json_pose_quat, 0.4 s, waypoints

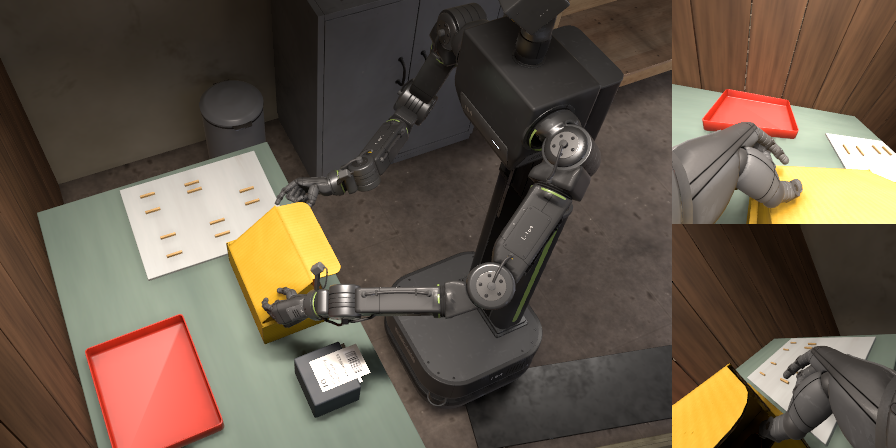R 562 -143 129, 83 41 -36, 44 -90 -1, 38, tips 12 5 105, 13 75 105, 5 36 60, -8 34 52, -18 33 47. L 693 76 143, 7 -80 -60, -98 -17 12, 13, tips 14 -21 104, 13 -58 105, 6 -37 62, -9 -34 55, -18 -33 50. Base. Camera 940 841 1547, -27 -51 -82, -91 42 3
{"right": {"position": [0.562, -0.143, 0.129], "rotation": [0.132, -0.806, -0.182, -0.548], "gripper": 0.038, "thumb": [0.012, 0.005, 0.105], "index": [0.013, 0.075, 0.105], "middle": [0.005, 0.036, 0.060], "ring": [-0.008, 0.034, 0.052], "little": [-0.018, 0.033, 0.047]}, "left": {"position": [0.693, 0.076, 0.143], "rotation": [0.329, 0.702, -0.552, 0.306], "gripper": 0.013, "thumb": [0.014, -0.021, 0.104], "index": [0.013, -0.058, 0.105], "middle": [0.006, -0.037, 0.062], "ring": [-0.009, -0.034, 0.055], "little": [-0.018, -0.033, 0.050]}, "base": [0.000, 0.000, 0.000]}

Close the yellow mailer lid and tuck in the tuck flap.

{"right": {"position": [0.519, -0.132, 0.204], "rotation": [0.227, -0.771, -0.276, -0.527], "gripper": 0.060, "thumb": [0.012, -0.010, 0.104], "index": [0.013, 0.089, 0.104], "middle": [0.006, 0.037, 0.062], "ring": [-0.008, 0.034, 0.055], "little": [-0.017, 0.033, 0.049]}, "left": {"position": [0.693, 0.075, 0.142], "rotation": [0.328, 0.702, -0.553, 0.306], "gripper": 0.016, "thumb": [0.009, -0.019, 0.105], "middle": [0.005, -0.037, 0.062], "ring": [-0.009, -0.034, 0.056], "little": [-0.018, -0.033, 0.049]}, "base": [0.000, 0.002, -0.006]}
